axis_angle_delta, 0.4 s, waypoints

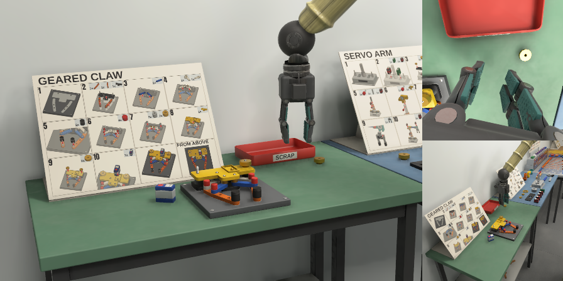R 783 -329 854, 0 0 -100, -78 -63 0, 41. Base. Camera 55 869 1188, 62 -74 -24, -77 -63 -4

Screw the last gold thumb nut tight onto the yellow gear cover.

position: -1.5 -6.9 -2.6; rotation: 0.00 0.01 1.00 32.2
base: 0.0 0.0 0.0
